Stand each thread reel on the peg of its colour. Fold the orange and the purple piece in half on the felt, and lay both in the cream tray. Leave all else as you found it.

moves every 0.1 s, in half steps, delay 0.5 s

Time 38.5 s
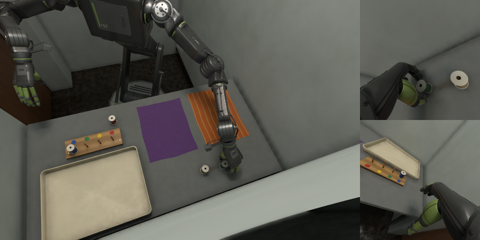C563 R359688371501599486511486402096t515488623i521606624m504606625r487607622l472604602e309661460 L572721305500600500445500583047t515484625i523422625m506422625r490460566l479461559e549661402

Lt500495500i500504500m500505500
L498498500
L498500500t500495500i500504500m500505500
L498500502t500495500i500504500m500505500
Lt500495500i500504500m500505500
L500500504t500496500i500504500m500505500
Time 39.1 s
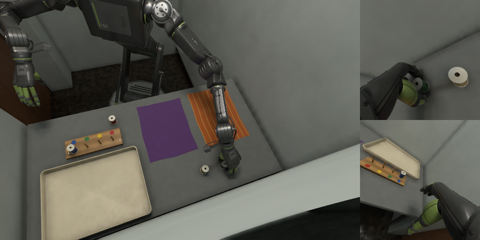C563 R359688371501599486511486402096t515488623i521606624m504606625r487607622l472604602e309661460 L572724306500600500445500583047t515484625i523422625m506423625r490460566l479461559e548663401

L500500502t500495500i500504500m500505500
L500500502t500495500i500504500m500505500
Lt499500500i500504500m501500500
Lt500496499i500501500m500502499
Lt500491497i500502499m500503498r500500499l500500499
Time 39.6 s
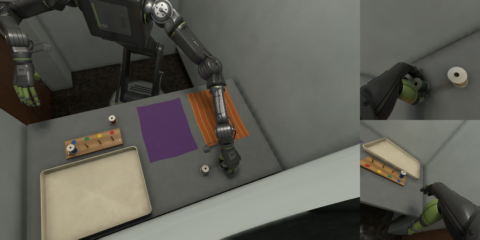C563 R359688371501599486511486402096t515488623i521606624m504606625r487607622l472604602e309661460 L572725305500600500445500583032t515477625i523429625m506431625r490460566l479461559e548663401

Lt501486497i500503499m500506498r500500497l500500497
Lt501487497i499505499m500506498
Lr500500497l501499497
L500488502t501489497r500500497l501499498
L500472502l501499498
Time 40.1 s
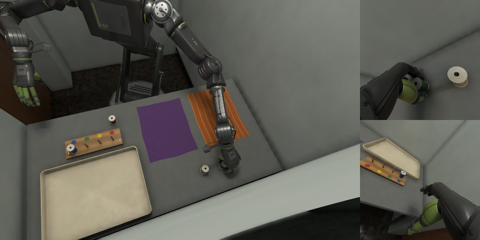C563 R359688371501599486511486402096t515488623i521606624m504606625r487607622l472604602e309661460 L572725306500600500445500583027t515475625i524432625m506434625r490460566l479461559e547663401

L498446500498504500500r500500497l500500498
L498420502500506500500
L490406503500508500500r500499497l500500498
L473404505500508500500
L447426508500508502500
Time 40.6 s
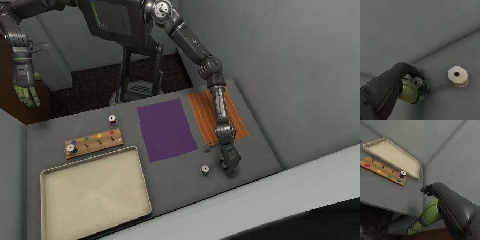C563 R359688371501599486511486402096t515488623i521606624m504606625r487607622l472604602e309661460 L572724306501600500445500583025t515473624i523432625m506434625r490460561l479460555e548663401

L416458511500508502500r500499498l500499498
L398486511500510500500
L394496513502510500500e498502498
L394498513502508500500r500498499e494502495
L394496513500508500500
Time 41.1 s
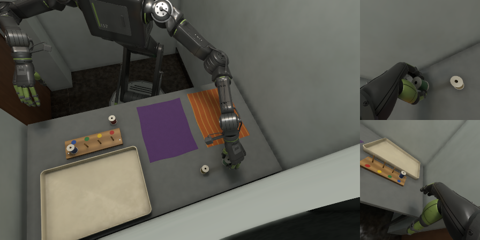C563 R360688371501599486511486402096t515488623i521606624m504606625r487607622l472604602e309661460 L569703306501600499450501587025t516473624i523432625m506434625r490459558l478459552e553656404

L394496513500508502500
L396498515500508502500
L396498513500510500500
L396496513500510500500
L396496513500508500500
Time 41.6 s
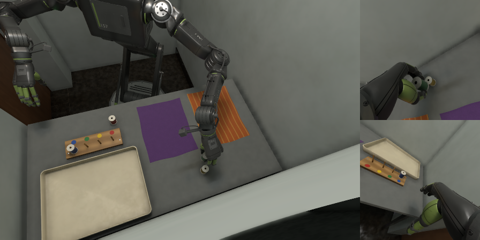C563 R359688371501599486511486402096t515488623i521606624m504606625r487607622l472604602e309661460 L541700309501600500457501590025t516473624i523432625m506434625r490457556l478458551e554656405

L396496513502508500500
L396496513502508500500e456514465
L396498513500508502500e454512465
L394496513500510502500e447516466
L394498515500510500500e441514465
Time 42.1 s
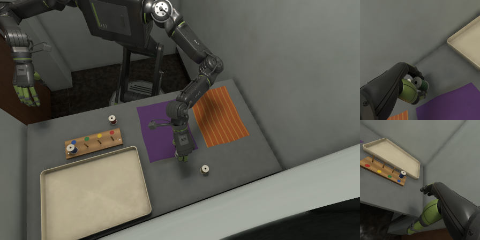C563 R359688371501599486511486402096t515488623i521606624m504606625r487607622l472604602e309661460 L513700312500600499465501594025t516473624i523432625m506434625r490457555l478458551e548660400

L396496513500508500500e437510465
L396498513500508500500e433510467
L396498513500508500500
L396496515500510500500
L398498515500508500500
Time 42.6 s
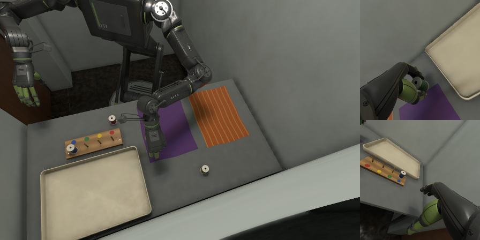C563 R359688371501599486511486402096t515488623i521606624m504606625r487607622l472604602e309661460 L484700315500600500473500596025t516473624i523432625m506434625r490457555l478459551e536665391

L398496513500508502500
L396496513500510502500
L398498513498510500500e419492483
L398498513498508500500e417490487
L398496513500508502500e414490493
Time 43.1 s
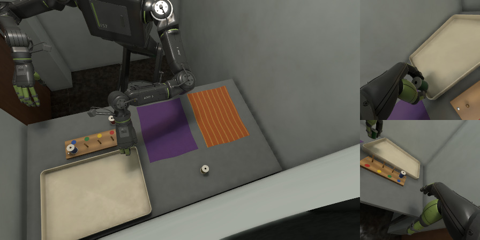C563 R359688371501599486511486402096t515488623i521606624m504606625r487607622l472604602e309660460 L455699318500600500480500598025t516473624i523432625m506434625r490457555l478458551e517668382

L402500514500508502500e414490497
L408506512500508500500
L430516511500506500500
L463524506
L490524503
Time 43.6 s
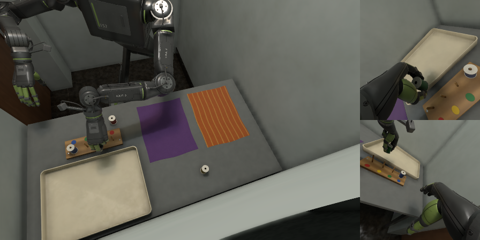C563 R359688371501599486511486402096t515488623i521606624m504606625r487607622l472604602e309660460 L426699321500600500488500599025t516473624i523432625m506434625r490457555l478458551e495667377

L500512502
L504504500498500502500
L504500502
L502498502
hold
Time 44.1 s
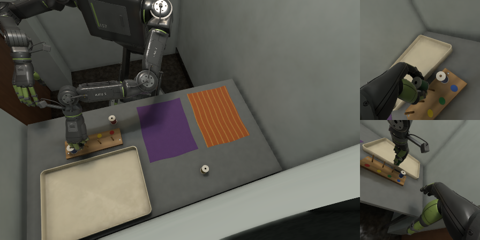C563 R359688371502599486511486402096t515488623i521606624m504606625r487607622l472604602e309661460 L408704323500600500493500600025t516473624i523432625m506434625r490457555l478459551e477666378

hold
hold
hold
L506498501
L508498501
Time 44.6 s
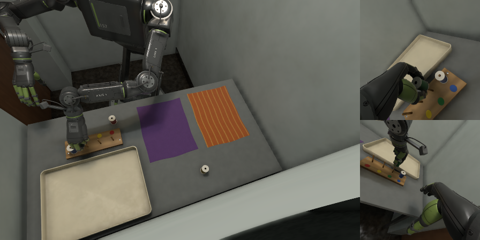C563 R359688371502599486511486402096t515488623i521606624m504606625r487607622l472604602e309661460 L408705323500600499493501600025t516473624i523432625m506434625r490457555l478458551e477667379

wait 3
L502500504t501490498i500506498
L504504504
L503506506502500498500
L505508507
L503508506t501492499i499503500m499504499
L504508502r499500501
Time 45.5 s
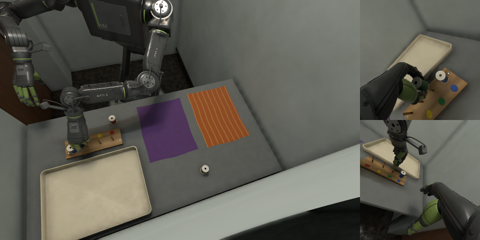C563 R359688371502599486511486402096t515488623i521606624m504606625r487607622l472604602e309661460 L408705323499600499493500600025t516473624i523432625m506434625r490457555l478459551e478668379

L502508500i499503499
L502508502m500504499l500500501
L502506502
L504506502
L504506500
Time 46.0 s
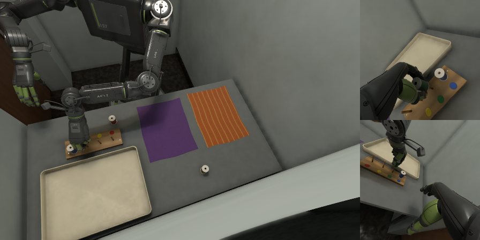C563 R359688371502599486511486402096t515488623i521606624m504606625r487607622l472604602e309661460 L409708324500600501493499600026t516474625i524433625m506434625r490457555l478458551e478669379

hold
Lt499493498
hold
hold
L504510502
